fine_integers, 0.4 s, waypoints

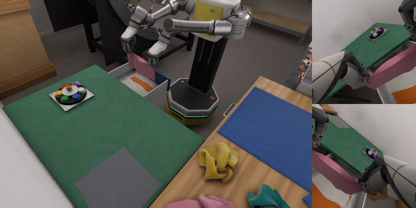R 715 -200 960, 2 1 -100, 100 2 2, 0, tips 16 36 134, 25 49 134, 7 49 135, -11 46 60. L 719 1 952, 2 0 -100, -100 5 -2, 0, tips 16 -38 135, 26 -52 135, 6 -53 136, -11 -46 60. Base. Camera 1447 606 1593, -56 -42 -71, -65 76 6
71524,-19996,95966,21882,22366,339,0,1615,3576,13377,2536,4924,13407,735,4943,13464,-1068,4625,5997,71892,58,95245,-21524,22673,-309,0,1642,-3804,13484,2635,-5193,13492,639,-5273,13566,-1070,-4636,5998,0,0,0

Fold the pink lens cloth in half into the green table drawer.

66976,-22507,92775,21942,22249,217,0,1713,4870,12984,2335,4414,13204,615,4423,13166,-1066,4629,5990,67403,-2285,92057,-21524,22704,-239,55,1809,-5521,12922,2376,-4524,13214,581,-4580,13207,-1066,-4554,6063,-11,2,-1
